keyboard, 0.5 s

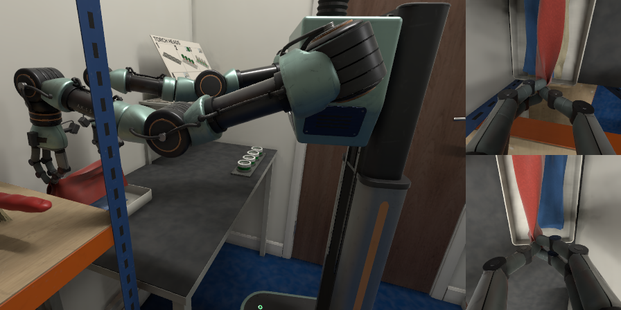R -391 282 762, -3 100 2, -94 -4 32, 0, tips 0 -13 143, 12 -2 143, -12 -4 144. L -444 286 576, -13 99 5, 94 14 -32, 0, tips 0 2 143, 12 -4 148, -12 -8 142. Base. Camera 1216, 1 34 94, 100 -3 0

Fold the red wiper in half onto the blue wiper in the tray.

-
